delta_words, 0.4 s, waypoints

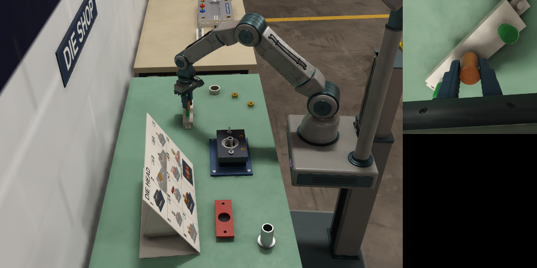R -93 1096 1622, -1 100 0, -64 0 -77, 24. Base. Camera 1155, -2 62 79, 100 3 0

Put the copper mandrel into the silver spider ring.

R right 16 up 42 near 28 ccw 1 close 24
